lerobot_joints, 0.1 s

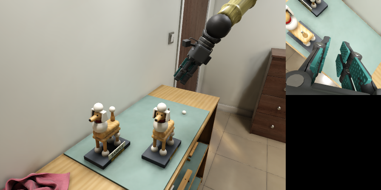R joints 162 32 18 124 103 37 64, 693 -260 291, 50 -3 -87, -4 -100 0, 24. Torso joints 577. Camera 817 497 549, 4 -91 -42, -100 -5 2
{"j1.pos": 162.4, "j2.pos": 31.9, "j3.pos": 17.7, "j4.pos": 123.9, "j5.pos": 103.5, "j6.pos": 37.1, "j7.pos": 63.6, "grip.pos": 21, "t1.pos": 576.8}

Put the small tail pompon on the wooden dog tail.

{"j1.pos": 162.1, "j2.pos": 33.8, "j3.pos": 14.2, "j4.pos": 125.6, "j5.pos": 99.6, "j6.pos": 35.0, "j7.pos": 64.5, "grip.pos": 37, "t1.pos": 576.7}
